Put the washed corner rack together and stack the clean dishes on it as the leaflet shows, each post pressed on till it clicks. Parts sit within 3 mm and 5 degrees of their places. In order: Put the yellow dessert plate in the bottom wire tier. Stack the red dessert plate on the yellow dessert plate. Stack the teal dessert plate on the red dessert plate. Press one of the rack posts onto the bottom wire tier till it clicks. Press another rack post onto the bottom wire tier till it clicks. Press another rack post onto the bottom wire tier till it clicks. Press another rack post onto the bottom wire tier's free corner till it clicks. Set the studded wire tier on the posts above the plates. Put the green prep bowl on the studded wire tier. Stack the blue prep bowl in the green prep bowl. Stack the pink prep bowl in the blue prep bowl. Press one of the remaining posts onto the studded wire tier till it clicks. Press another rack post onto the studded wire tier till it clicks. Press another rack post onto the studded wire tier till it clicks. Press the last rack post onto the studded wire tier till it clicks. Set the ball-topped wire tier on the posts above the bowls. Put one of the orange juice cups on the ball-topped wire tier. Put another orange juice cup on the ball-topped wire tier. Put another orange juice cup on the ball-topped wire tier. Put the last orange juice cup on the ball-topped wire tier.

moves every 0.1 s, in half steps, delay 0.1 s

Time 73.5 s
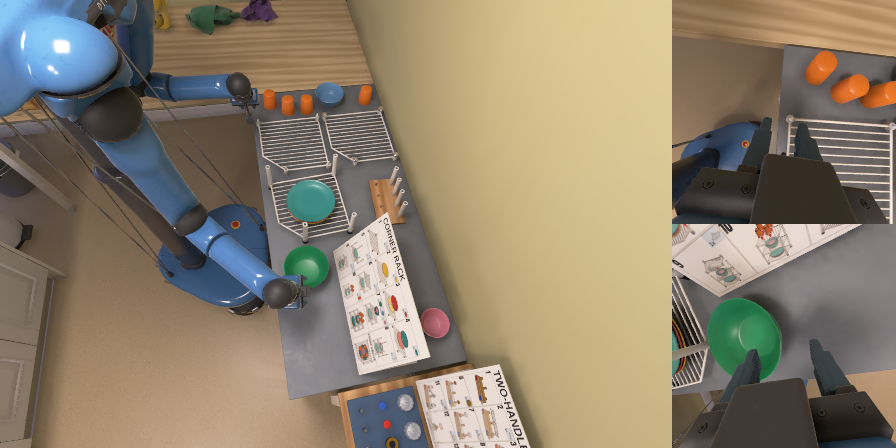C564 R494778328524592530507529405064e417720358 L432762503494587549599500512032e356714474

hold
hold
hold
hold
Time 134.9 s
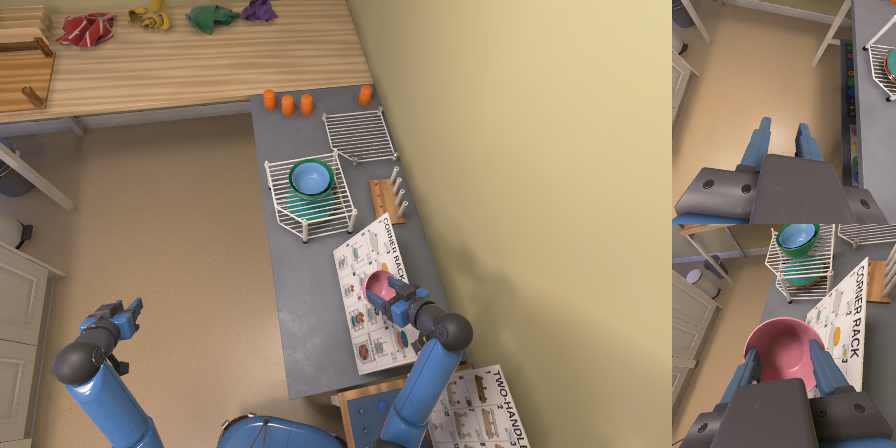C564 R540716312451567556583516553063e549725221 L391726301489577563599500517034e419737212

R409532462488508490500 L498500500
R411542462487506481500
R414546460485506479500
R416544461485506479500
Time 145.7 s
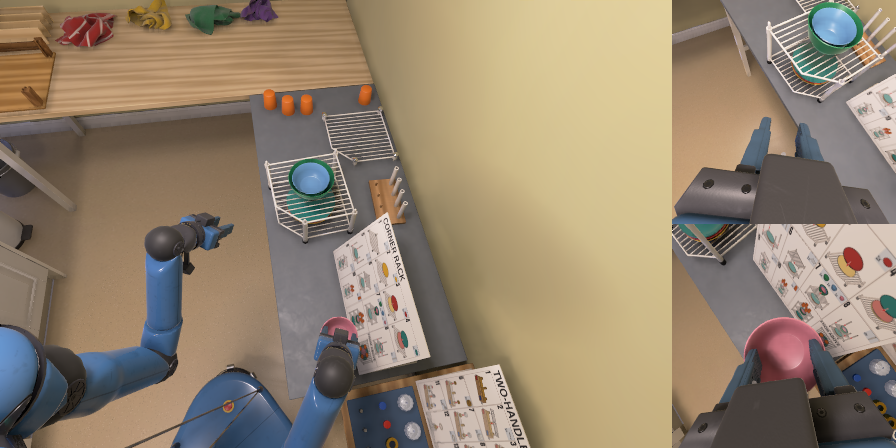C564 R520736287511588546597500478063e489733202 L439726357529577557589500454034e409737269

B500502497
B500501497
hold
hold
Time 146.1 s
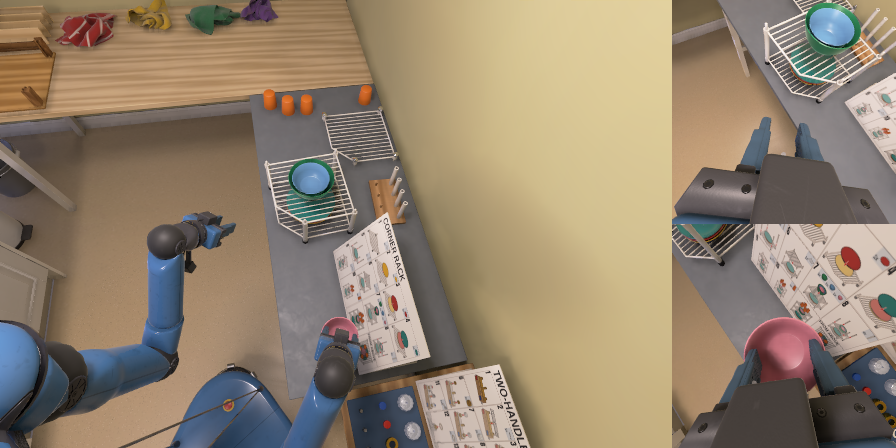C564 R520736286511588546597500477063e489733202 L440726358530577557588500453034e409737269

B500501499
B500503496
B500504494
B501505492
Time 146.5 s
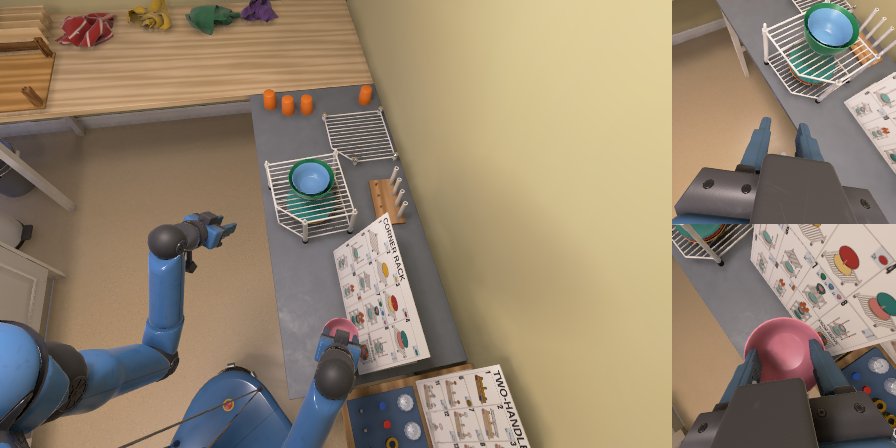C564 R520736286511588546597500476063e488733202 L441726358530577557588500453034e409737270

B501507490
B501508488
B500508487
B500509486
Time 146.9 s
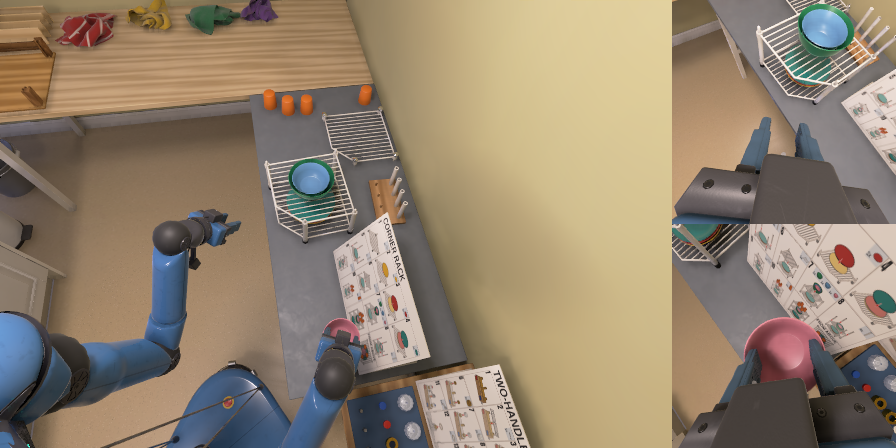C564 R521736286513588545596500473063e486733202 L444726360532577556587500450034e409737273

B501510485
B501510485
B501510485
B501510485
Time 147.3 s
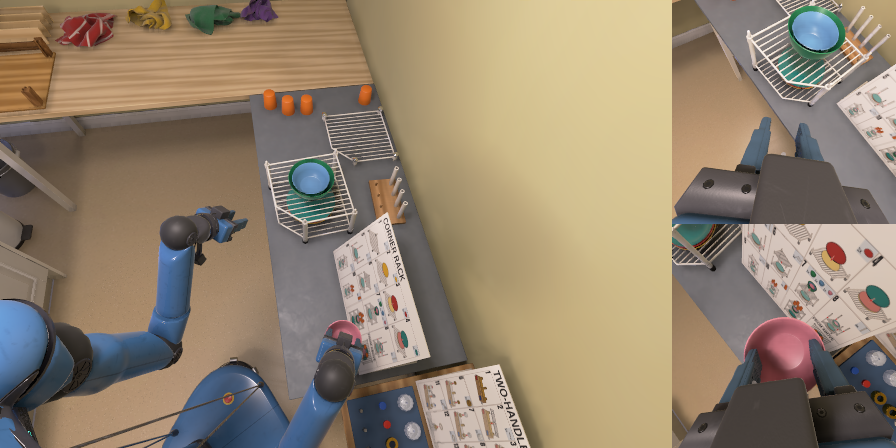C564 R522736284515588545595500469063e484733203 L449726362535577554584500446034e410737277

B501509485
B501508486
B501508487
B500507489
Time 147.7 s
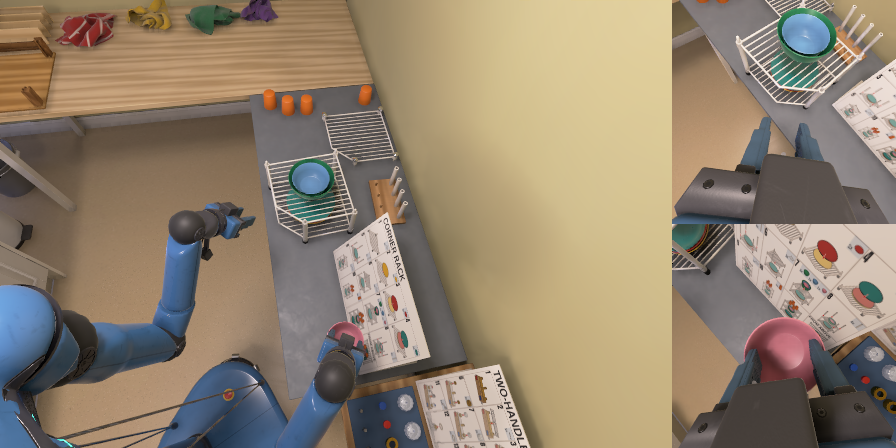C564 R524736283517588544593500464063e482733204 L454726365537577553582500442034e411737281

B500506491
B501505493
B501504494
hold
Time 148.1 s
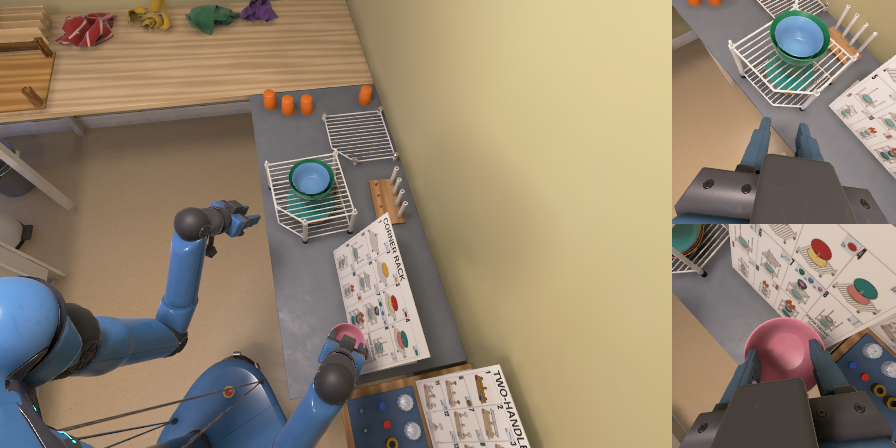C564 R524736283518588544592500462063e480733204 L457726366539577552580500440034e412737284

B500502496
B501510484
B502521468
B503527458
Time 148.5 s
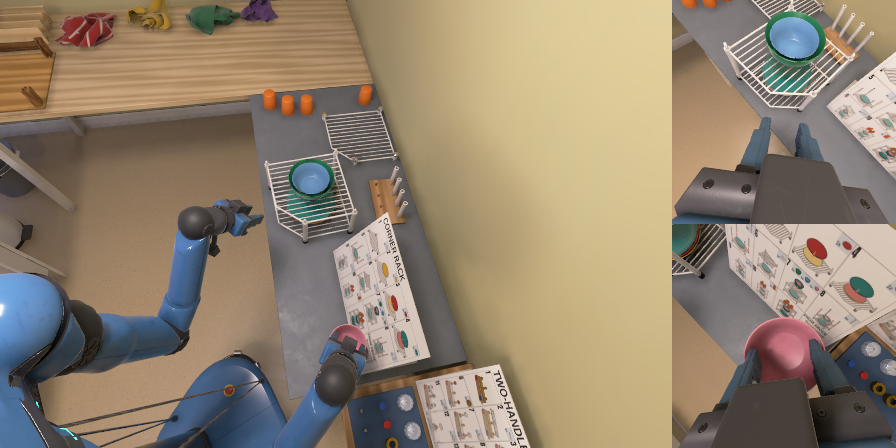C564 R526736281519588543591500459063e479733205 L461726366540576551578500438034e413737286

B503526460
B502519472
hold
B500501498
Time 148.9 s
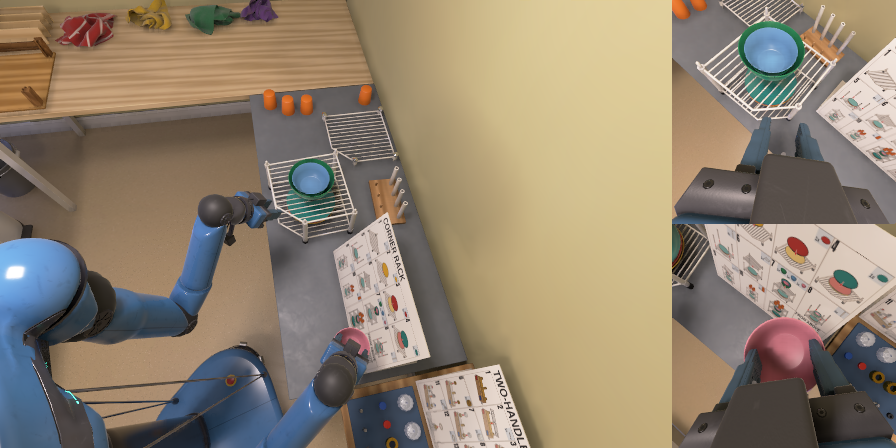C564 R527736280524588540586500449063e473733208 L472727372545577545571500430034e416737296

hold
B500501499
B500502499
B500504499
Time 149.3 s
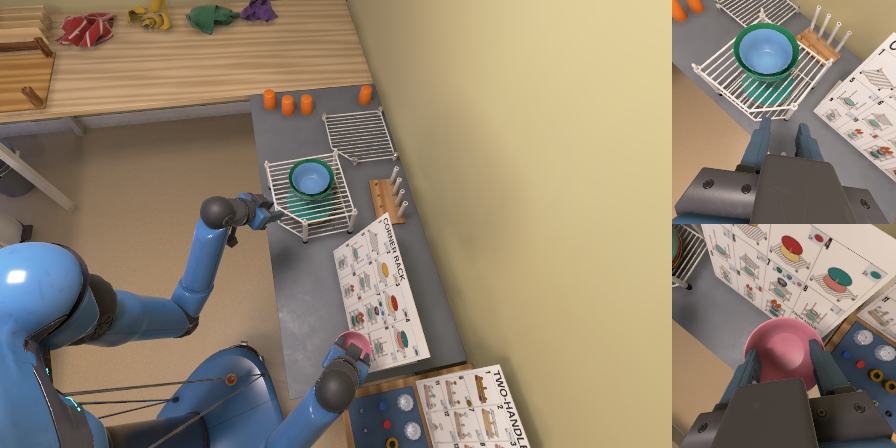C564 R528736278524588541586500449063e473733208 L474725370545576546571501429034e417737296

B500505499
B500505498
B500504497
B500505497
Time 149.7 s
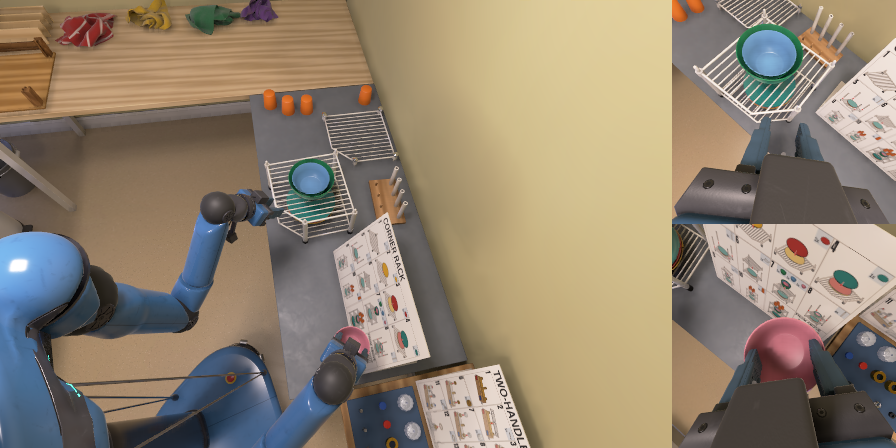C564 R527736281524588540586500448063e472733209 L473726373546577545570500429034e416737298

B500506497
B500507497
B500507497
B501508496
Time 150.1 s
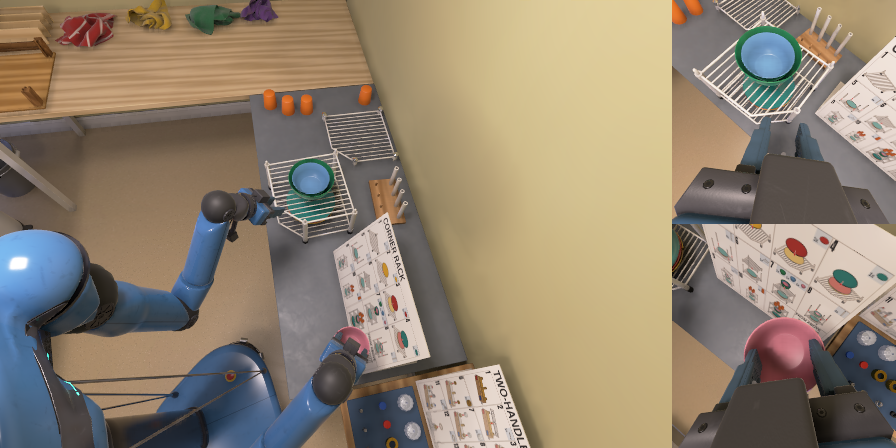C564 R527736281525588540585500447063e471733211 L474726374546577545570500428034e416737300

B501508496
B500508496
B500509496
B500509496
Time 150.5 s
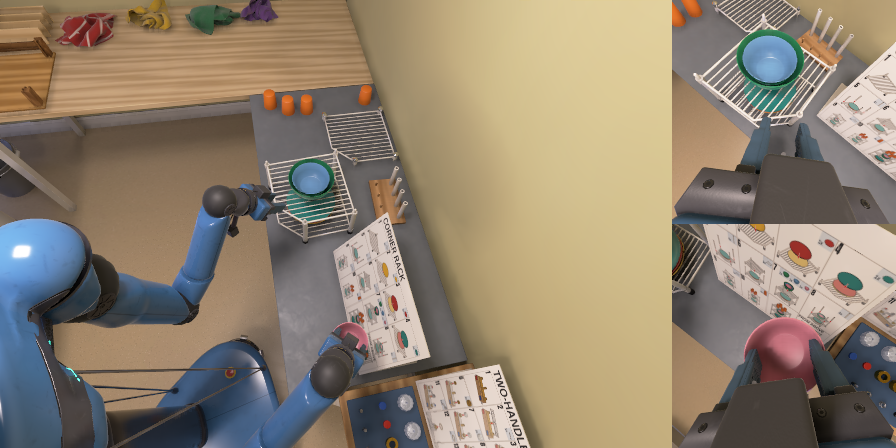C564 R526736283525588540584500446063e469733213 L474726377547577544569500427034e416737303

B500510495
B501510495
B501510495
B500510495
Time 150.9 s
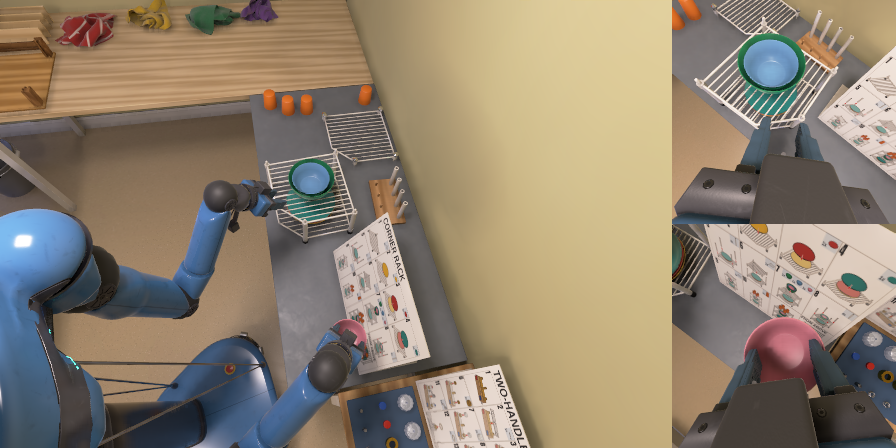C564 R525736286526588540584500445063e467733217 L474726380547577544568500426034e415737307

B500511495
B501511495
B501510495
B500510495
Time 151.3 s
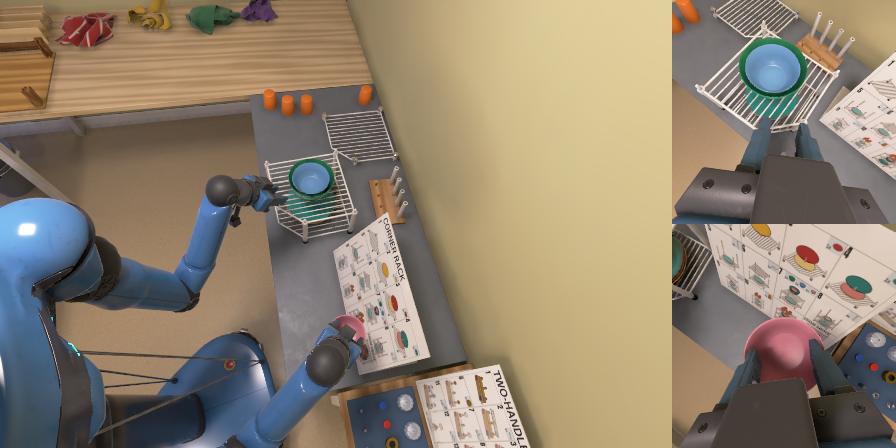C564 R525736288526588539583500444063e466733220 L475726383548577543566500425034e415737312

B500511495
B500511495
B500510495
B500510495
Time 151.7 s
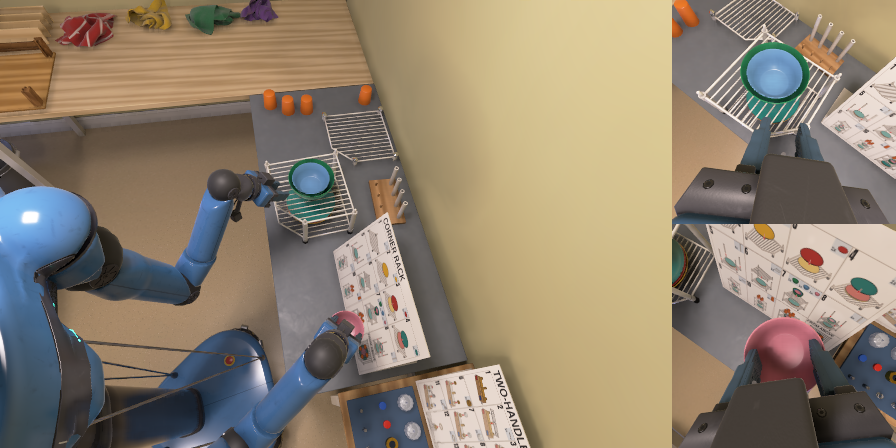C564 R524736291527588539582500443063e464733224 L476726386549577542565500424034e414737316

B501510495
B501510496
B500510496
B500510495
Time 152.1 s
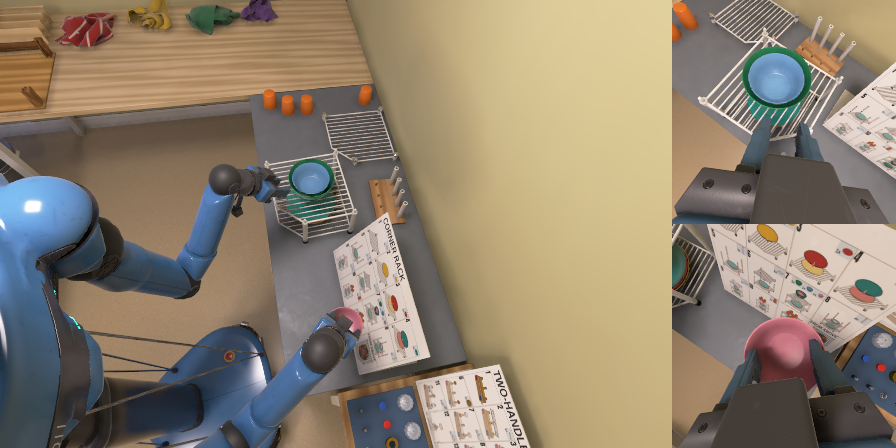C564 R523736293528588538581500441063e462733227 L477726390549577541564500423034e414737320

B501509495
B501508496
B500508497
B500508497
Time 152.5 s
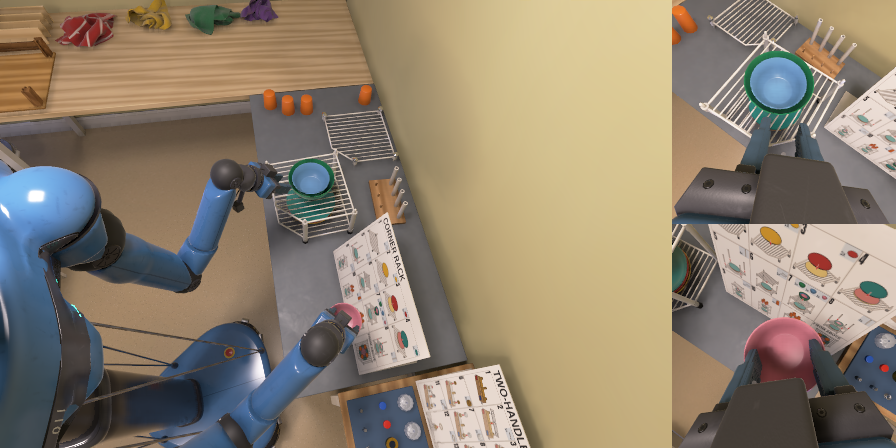C564 R523736296528588538580500440063e461733230 L477726393550577541563500422034e414737324

B500507496
B500507496
B500507497
B500506498
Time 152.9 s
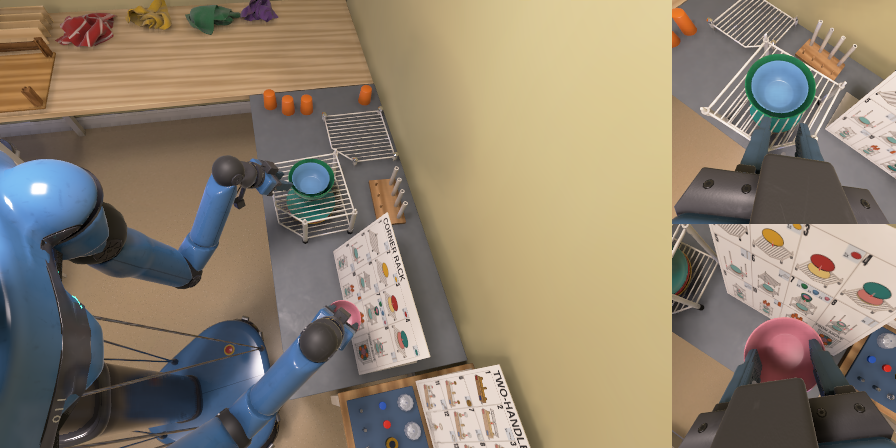C564 R522736297529588538580500439063e459733233 L478726395550577540562500422034e413737327

B500505498
B500504498
B501504498
B501503498
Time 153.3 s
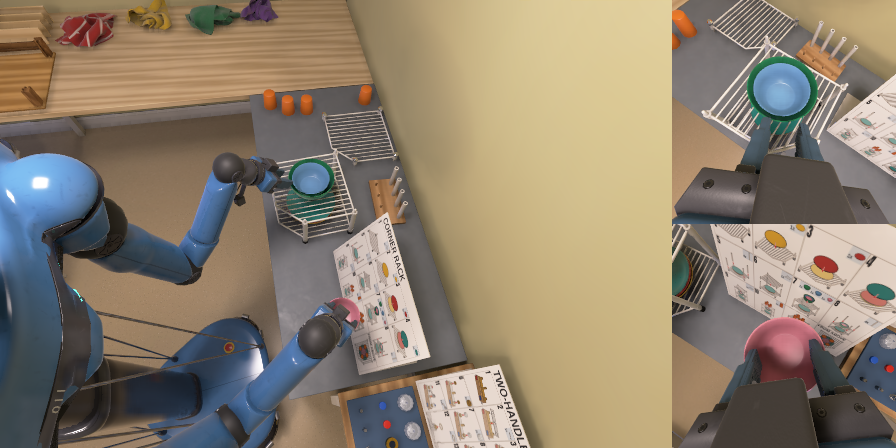C564 R522736299529588537579500439063e458733235 L478726397551577540562500421034e413737329

B500503498
hold
B500501500
hold
